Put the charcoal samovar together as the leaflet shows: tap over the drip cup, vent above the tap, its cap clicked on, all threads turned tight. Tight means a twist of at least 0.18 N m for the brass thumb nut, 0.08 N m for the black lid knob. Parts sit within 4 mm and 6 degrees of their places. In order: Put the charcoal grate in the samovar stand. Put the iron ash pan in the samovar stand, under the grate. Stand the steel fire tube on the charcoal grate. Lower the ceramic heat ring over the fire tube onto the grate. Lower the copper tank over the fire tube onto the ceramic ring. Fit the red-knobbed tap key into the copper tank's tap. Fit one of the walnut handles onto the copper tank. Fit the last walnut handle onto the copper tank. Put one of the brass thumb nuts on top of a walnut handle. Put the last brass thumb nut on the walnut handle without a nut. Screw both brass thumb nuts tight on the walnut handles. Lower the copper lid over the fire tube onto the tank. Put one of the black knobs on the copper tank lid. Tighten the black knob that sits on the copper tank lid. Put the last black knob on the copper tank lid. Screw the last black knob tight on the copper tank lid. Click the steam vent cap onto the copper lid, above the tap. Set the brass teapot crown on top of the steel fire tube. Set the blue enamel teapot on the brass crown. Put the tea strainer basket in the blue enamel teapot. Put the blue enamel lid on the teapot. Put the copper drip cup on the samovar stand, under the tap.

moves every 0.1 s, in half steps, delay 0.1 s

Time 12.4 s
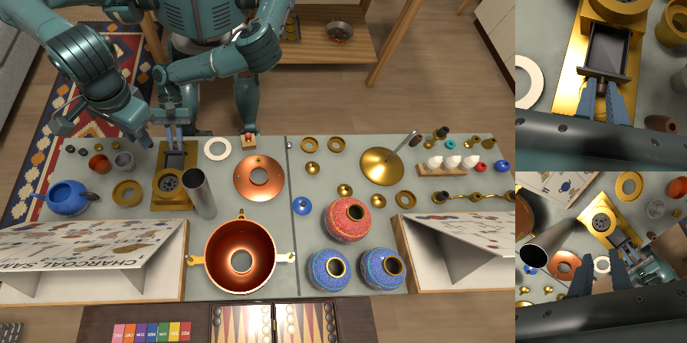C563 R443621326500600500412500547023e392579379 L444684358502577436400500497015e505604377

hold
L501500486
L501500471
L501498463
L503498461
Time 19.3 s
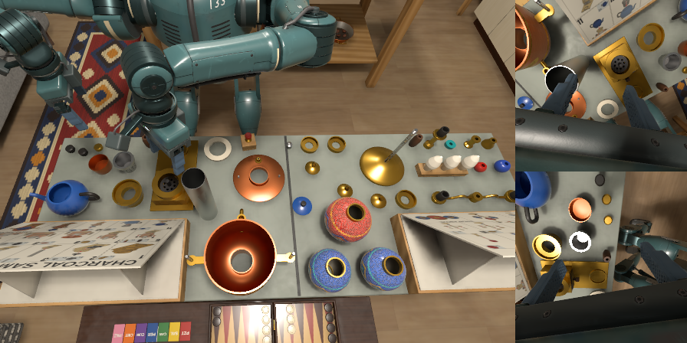C563 R394639360500600500471500596104e336595405 L461627317490599490431500572065e528586362

L543510478508522486500
L522508488502512491500
L511504492
L506502497
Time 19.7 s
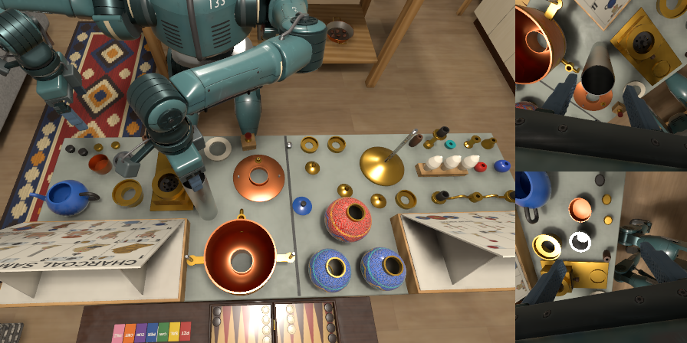C563 R394639360500600500471500596104e336595405 L471628311499600500447499585065e525588361

hold
hold
hold
L500514500
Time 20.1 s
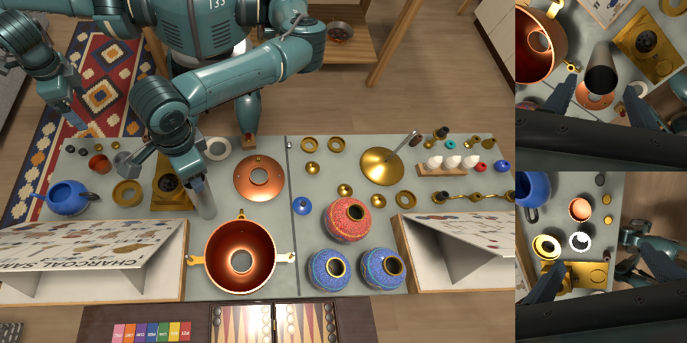C563 R394639360500600500471500596104e336595405 L471629311500600500447500585065e525588361

L500530500
L500544500
L500550500
L500540500
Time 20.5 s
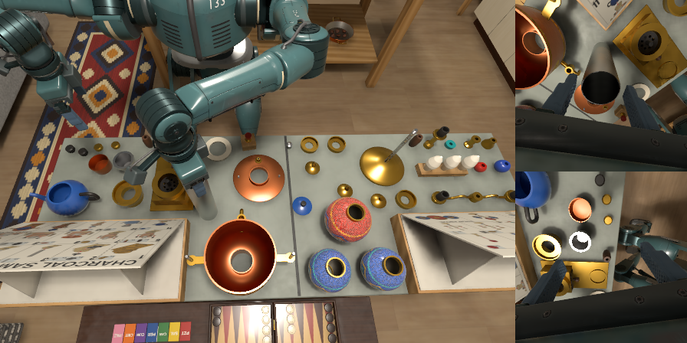C563 R394639360500600500471500596104e336595405 L471636311500600500447500585065e526591360

L500526500
L500516502
L500508500500500500460
L500502500500500500460
